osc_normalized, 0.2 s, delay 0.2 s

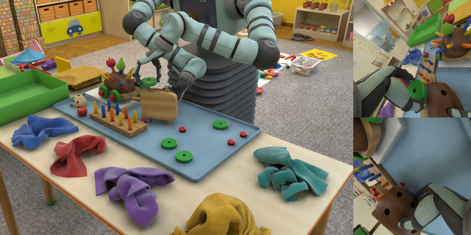R 470 134 81, 97 15 21, 20 4 -98, 34, tips 13 7 104, 13 68 105, 5 38 53. L 529 122 165, -1 2 -100, -82 58 1, 46, tips 13 -9 105, 20 -68 105, 5 -68 105. Base. Camera 1280 909 609, -66 -58 -47, -66 75 -1

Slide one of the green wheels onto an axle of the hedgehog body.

[0.000, 0.000, 0.000, 0.000, 0.000, 0.000, 0.53, 0.000, 0.000, 0.000, 0.000, 0.000, 0.000, 0.000, 0.000, 0.000, -0.004, -0.001, -0.011, 0.000, 0.000, 0.000, 0.21, 0.000, 0.000, 0.000, 0.000, 0.000, 0.000, 0.000, 0.000, 0.000, 0.000, 0.000, 0.000]
